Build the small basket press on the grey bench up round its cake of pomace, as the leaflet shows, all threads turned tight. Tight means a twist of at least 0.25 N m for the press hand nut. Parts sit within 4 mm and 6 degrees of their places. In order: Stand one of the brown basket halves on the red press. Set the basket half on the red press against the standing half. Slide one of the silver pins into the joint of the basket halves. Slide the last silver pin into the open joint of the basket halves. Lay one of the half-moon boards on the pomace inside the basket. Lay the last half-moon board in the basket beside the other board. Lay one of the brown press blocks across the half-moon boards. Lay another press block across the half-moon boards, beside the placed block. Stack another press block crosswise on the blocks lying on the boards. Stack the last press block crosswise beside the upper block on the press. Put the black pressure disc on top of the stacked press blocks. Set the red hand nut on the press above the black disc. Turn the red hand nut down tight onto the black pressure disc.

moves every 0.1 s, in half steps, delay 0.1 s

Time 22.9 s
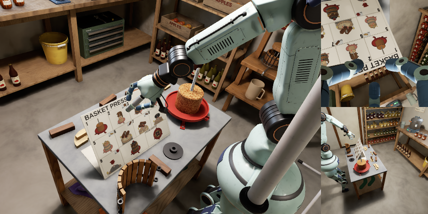C540 R489628406449586508414450493038t500473647i524513647m476514647e588521395

R500558442467548463500
R495562448473548461500
R493568450477548461500
R491574450483546458500
R491576450489542458500
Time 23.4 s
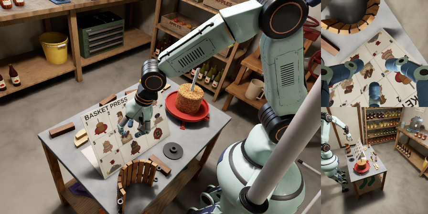C540 R489645390482598498412485545038t500473647i524513647m476514647e568529392

R491574454493530468500
R493570460495520478500
R497556472498510490500
R500546482500504498500
R500526492
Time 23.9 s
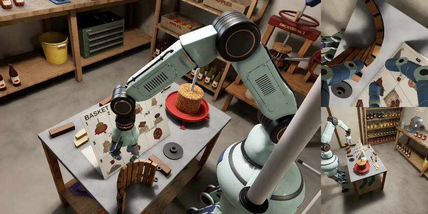C540 R488664378508599493426511567038t500473647i524513647m476514647e548545388

R500508498
hold
hold
R500520498
R502540498
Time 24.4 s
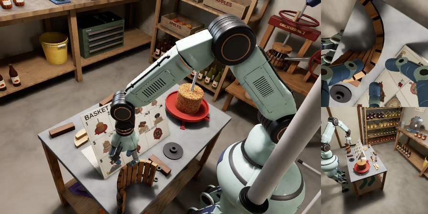C540 R488668377507599493427510567038t500473647i524513647m476514647e546547388

R502544498
R500538498
R500536498
R500530500
R500518500
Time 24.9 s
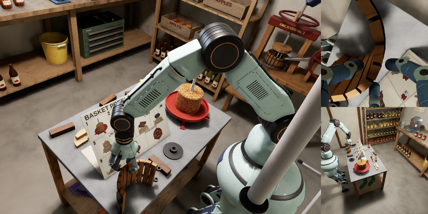C540 R488679376508599493427510567038t500473647i524513647m476514647e541552387

hold
hold
Rt500505500i495498500m504498500
hold
Rt500505500i495497500m504498500
Rt500505500i495497500m504497500
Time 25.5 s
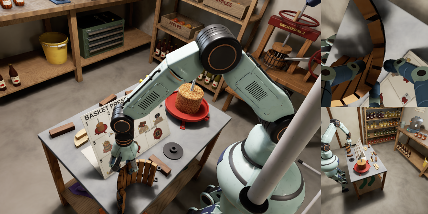C540 R488681376507599493427510567031t500477647i520512647m479512647e540554387

Rt500505500i495497500m504497500
Rt500505500i495497500m504497500
Rt500505500i495497500m505498500
Rt500505500i495497500m505498500
Rt500500499i495497500m505498500
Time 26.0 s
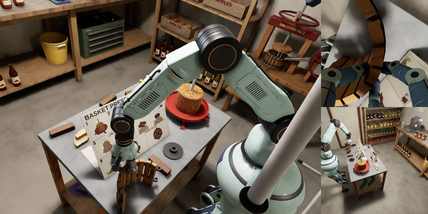C540 R488681376507599493427510567017t500484647i514508647m485509647e540554387

Rt500499499i500499499m505497500
Rt500508496i491494494m508495495
Rt500522489i476485482m522486484
Rt500532480i465479469m532480470
Rt500534476i468477468m530478469
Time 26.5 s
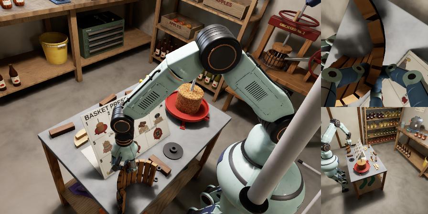C540 R488681376507599493427510567006t500485646i505507644m494507644e540554387

Rt500534476i472477471m529479469
Rt500533477i471478468m527479471
hold
hold
R500472502
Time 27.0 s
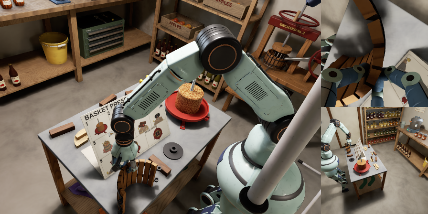C540 R488681376507600493427510567004t500486646i504507644m497507642e540554387

R500446502
R500432502
R502430506
R507430524
R513430546
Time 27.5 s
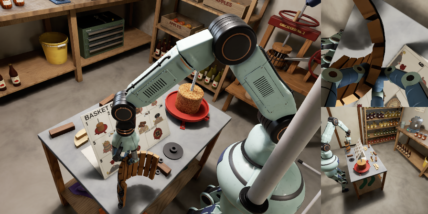C540 R488666378507600493426509567005t500485646i504507644m497508642e546546388

R518422564
R522414575
R524412581
R524412583
R522414585
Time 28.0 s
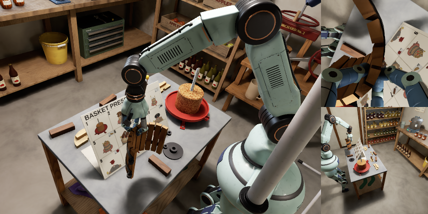C540 R494644397507600493426509567004t500485646i504507644m497508642e560535396

R522416587
R524418591
R524422593
R527428597498500498500
R527438601
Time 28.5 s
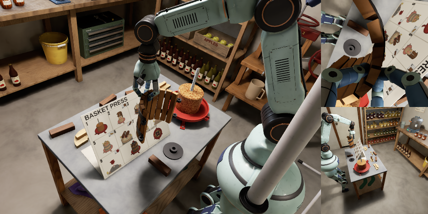C540 R501622422507600493426510567005t500485646i504507644m497508642e573528403

R527446605
R529452609
R529460611
R529466615
R529474617
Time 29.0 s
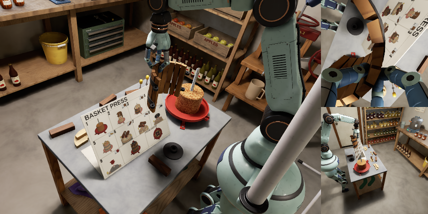C540 R509609452507599493427510567005t500485646i504507644m497508642e577528411

R529482615
R529490615
R531496617
R531502619
R531508617
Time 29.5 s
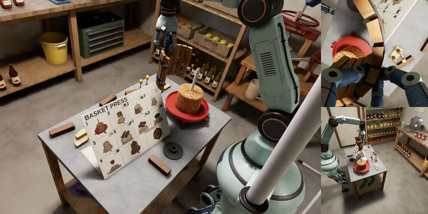C540 R518606484507599493426510567004t500485646i504507644m497508642e575535426

R531516617
R533524613
R535536607500500498500
R535546597
R532558577
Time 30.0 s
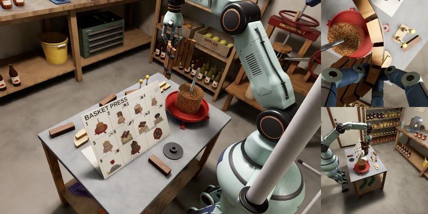C540 R527613515508599492427511567004t500485646i504507644m497508642e572551446

R530568557
R527578533500498500500
R524590515
R524594501500500498500
R524600495
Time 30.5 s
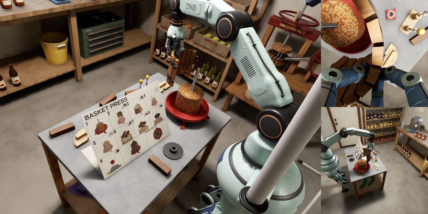C540 R535635526508599492426511566005t500485646i504507644m497508642e573562456

R520590493
R514574496
R510556496
R508544498
R504522498
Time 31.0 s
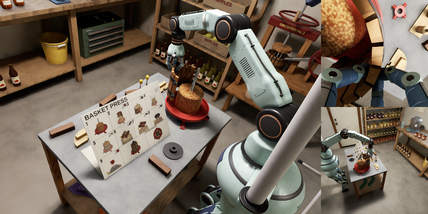C540 R539657525509599492426511566004t500485646i504507644m497508642e573565458

hold
hold
hold
R514506492
R528514483
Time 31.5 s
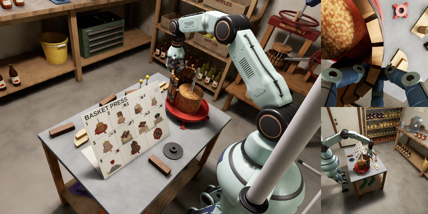C540 R540659525508599493426511566005t500485646i504507644m497508642e573566459

R529518479
R522518483500502500500
R514522490
R508520494
R502510496
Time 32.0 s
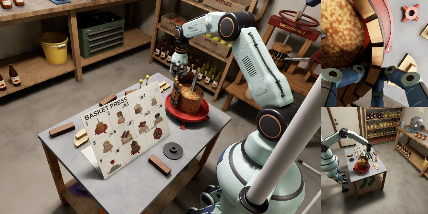C540 R546666521508599493427511567004t500485646i504507644m497508642e576562458

R500500498
hold
hold
R508500496
R514504490
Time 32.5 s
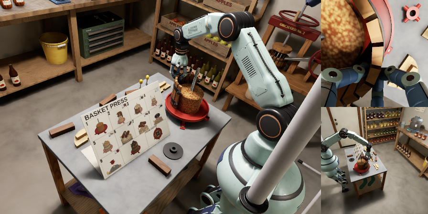C540 R546667521508599493427511567005t500485646i504507644m497508642e576563458

R516502486500498500500
R516498486
R512498490
R506502496
hold
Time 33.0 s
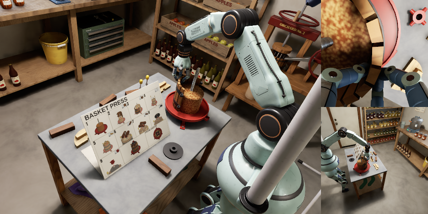C540 R550668518508599493426510567004t500485646i504507644m497508642e577559457

hold
R500502498t500518490i483487486m515488487
R500502498500500500500t500499500i499500500m501500500
R500502500t500498500i502501500m498501500
Rt500496500i504502500m496502500
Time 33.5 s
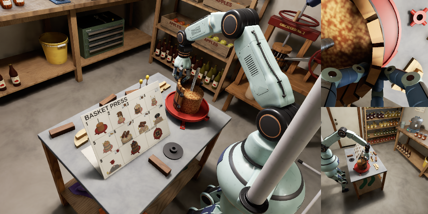C540 R550668518508599493426510567006t500484646i504507644m496508643e577559457

Rt500491500i512506501m489505502
Rt500488500i514506502m486505503
Ri513504502m486504503
Rt500497500i509502501m490502502
Rt500501500
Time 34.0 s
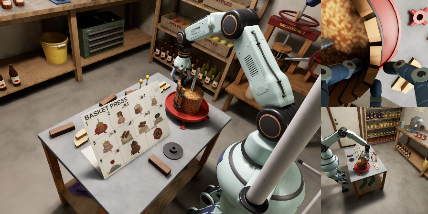C540 R550668518508599493426510567034t500471647i519513646m481513646e577559457

Rt500502500
hold
Rt500501500m499500500
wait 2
R500498500
R500496500
R500486500
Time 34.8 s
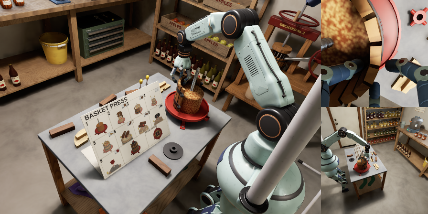C540 R550668518508599493426510567037t500473647i523514646m477513646e577559457

R500472500
R500454500500502500500
R500440500
R498428496498512500500
R494420492494530502500
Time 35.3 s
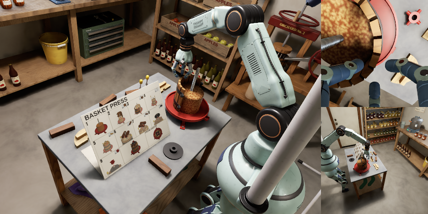C540 R550656518508599493427510568037t500473647i523514646m477513646e579555454

R490422486492546504500
R488438482490552506500
R483450478490554508500
R481454472490556508500
R479458467492558510500
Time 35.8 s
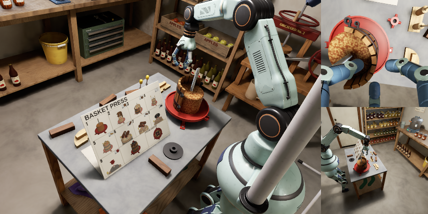C540 R546638512496599484464513592037t500473647i523514646m477513646e583547449

R479464463494558510500
R479470457494558510500
R479476451496560512500
R479480447498560514500
R478484441498562514500
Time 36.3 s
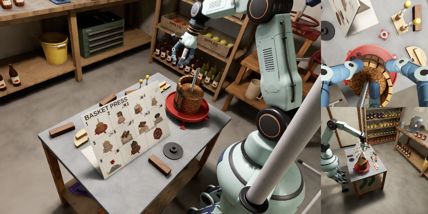C540 R539630501477596488518517597037t500473647i523514646m477513646e587536438

R478488437500566514500
R480492434502566514500
R484496434504564512500
R488500436506562510500
R490502440506556510500
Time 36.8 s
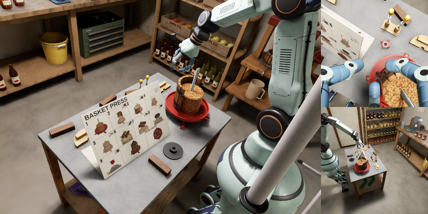C540 R534627484463592509568520570037t500473647i523514646m477513646e594524418

R493504446506548508500
R493504454504538506500
R493502462504526504500
R493500466502518504500
R493500468502514502500
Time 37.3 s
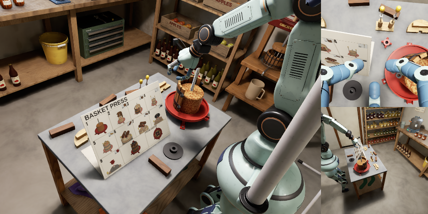C540 R531628471464589528588523542037t500473647i523514646m477513646e599519404

R493500468502510500500
R493498468500506500500
R493496478500504500500
R498498490
hold
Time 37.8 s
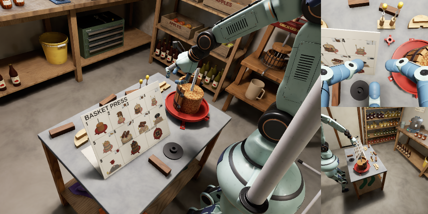C540 R530628464465588531590523536037t500473647i523514646m477513646e602518400

hold
hold
hold
R500502500
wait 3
B500501500
B498503500
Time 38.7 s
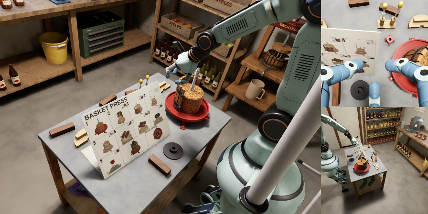C540 R530628464465588531590523536037t500473647i523514646m477513646e602518400

B496507500
B494511500
B492515500
R498500498 B490518500
B488522500
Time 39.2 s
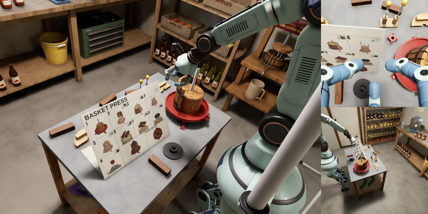C540 R529628459465588531590523536037t500473647i523514646m477513646e601518394

B486525500
B485527500
B484529500
B482532500
B481534500
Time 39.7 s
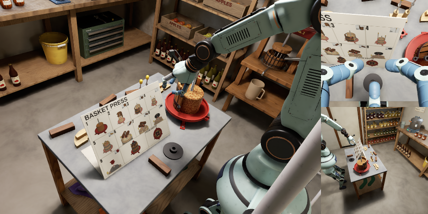C540 R525628443465588531590523536037t500473647i523514646m477513646e597518379

B480536500
B480536500
B480537500
B479538500
B479538500
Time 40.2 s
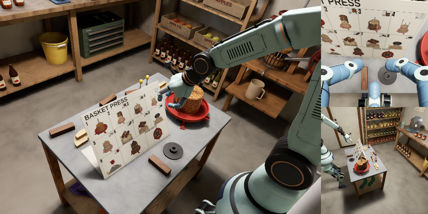C540 R520628421465588531590523536037t500473647i523514646m477513646e592518357

B479538500
B480537500
B480536500
B481534500
B482532500
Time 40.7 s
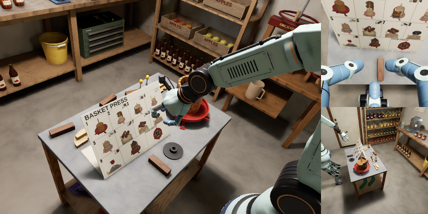C540 R515628398465588531590523536037t500473647i523514646m477513646e587518334

B483530500
B484529500
B486526500
B488523500
B490519500
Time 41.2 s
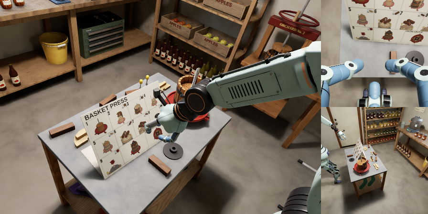C540 R511628379465588531590523536037t500473647i523514646m477513646e583518315

B491516500
B493513500
B495509500
B497505500
hold
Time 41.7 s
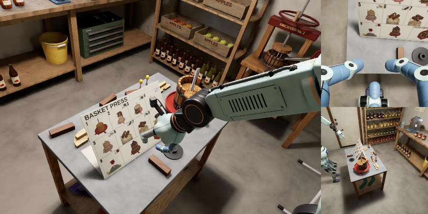C540 R509628370465588531590523536037t500473647i523514646m477513646e581518306

B500501499
B500503497
B500505496
B500506494
B500508492
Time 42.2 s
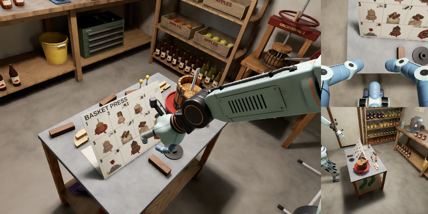C540 R509628370465588531591523535037t500473647i523514646m477513646e580518305

B500509490
B500511489
B500513487
B500514485
B500515484
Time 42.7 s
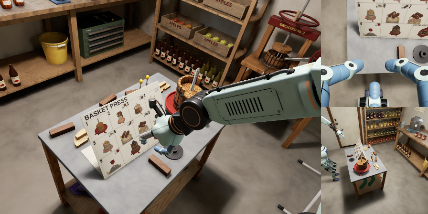C540 R508628369466588533592523532037t500473647i523514646m477513646e577518301

B500517482
B500519481
B501520479
B501521478
B501523476
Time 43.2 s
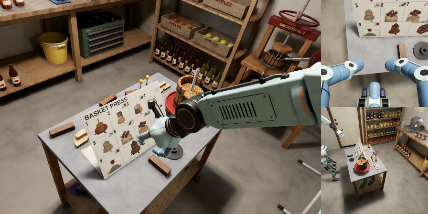C540 R507628368469588535594523525037t500473647i523514646m477513646e571518296

B500525474
B500526473
B501527472
B501527472
B501529470
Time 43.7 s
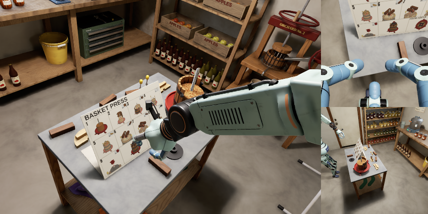C540 R505628366472588538596523516037t500473647i523514646m477513646e562518288

B501530469
B501532467
B501533466
B501533465
B501534464
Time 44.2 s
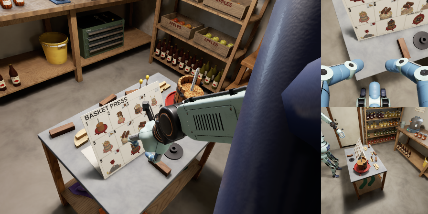C540 R502628364477588541597523504037t500473647i523514646m477513646e549518280

B501535464
B501536463
B501536462
B501537461
B502538460
